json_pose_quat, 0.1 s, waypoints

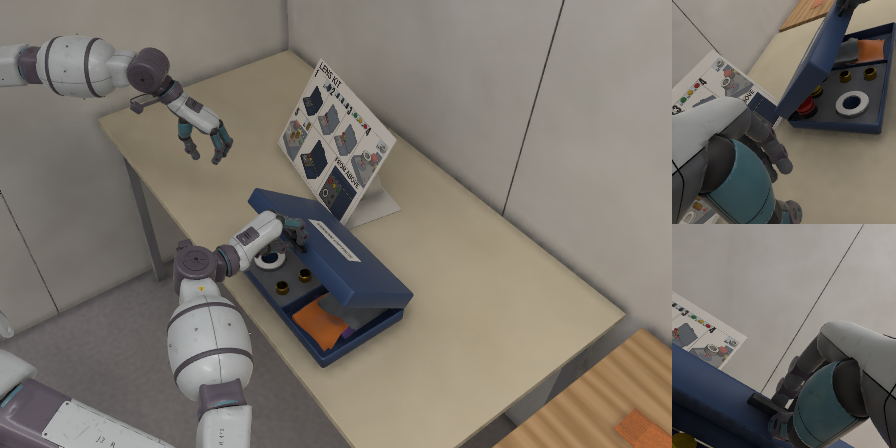R 749 -192 225, 70 -2 -71, 71 -4 70, 4, tips 22 44 153, 30 68 154, 6 69 154. L 765 199 201, 0 0 -100, -66 75 0, 32, tips 21 -32 153, 30 -84 154, 6 -84 154. Base. Camera 205 -986 1263, 45 53 -72, 78 -63 2
{"right": {"position": [0.749, -0.192, 0.225], "rotation": [0.270, 0.668, 0.639, 0.269], "gripper": 0.004, "thumb": [0.022, 0.044, 0.153], "index": [0.030, 0.068, 0.154], "middle": [0.006, 0.069, 0.154]}, "left": {"position": [0.765, 0.199, 0.201], "rotation": [0.000, -0.352, 0.936, -0.001], "gripper": 0.032, "thumb": [0.021, -0.032, 0.153], "index": [0.030, -0.084, 0.154], "middle": [0.006, -0.084, 0.154]}, "base": [0.000, 0.000, 0.000]}

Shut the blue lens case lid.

{"right": {"position": [0.750, -0.193, 0.225], "rotation": [0.266, 0.671, 0.641, 0.260], "gripper": 0.000, "thumb": [0.022, 0.053, 0.150], "index": [0.030, 0.063, 0.153], "middle": [0.006, 0.067, 0.153]}, "left": {"position": [0.764, 0.199, 0.201], "thumb": [0.021, -0.031, 0.153], "index": [0.029, -0.085, 0.155], "middle": [0.006, -0.085, 0.154]}}
